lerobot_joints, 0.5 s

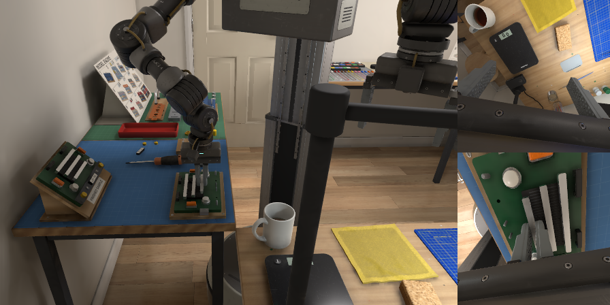R joints 59 9 -109 89 -66 -31 -50, 367 -68 51, 0 0 -100, 63 -78 0, 8. L joints -42 132 17 127 -46 6 152, 398 413 363, 0 0 -100, 0 100 0, 110. Torso joints 926. Camera 998 479 590, -72 -51 -47, -59 81 2
{"right_j1.pos": 58.6, "right_j2.pos": 8.7, "right_j3.pos": -108.8, "right_j4.pos": 89.4, "right_j5.pos": -65.6, "right_j6.pos": -30.7, "right_j7.pos": -50.0, "right_grip.pos": 7, "left_j1.pos": -42.3, "left_j2.pos": 132.5, "left_j3.pos": 17.2, "left_j4.pos": 126.8, "left_j5.pos": -46.4, "left_j6.pos": 6.4, "left_j7.pos": 151.7, "left_grip.pos": 100, "t1.pos": 926.3}

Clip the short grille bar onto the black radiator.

{"right_j1.pos": 57.4, "right_j2.pos": 8.3, "right_j3.pos": -109.4, "right_j4.pos": 86.4, "right_j5.pos": -63.2, "right_j6.pos": -30.7, "right_j7.pos": -52.8, "right_grip.pos": 0, "left_j1.pos": -42.5, "left_j2.pos": 132.6, "left_j3.pos": 17.2, "left_j4.pos": 126.6, "left_j5.pos": -46.4, "left_j6.pos": 6.5, "left_j7.pos": 151.6, "left_grip.pos": 100, "t1.pos": 926.3}
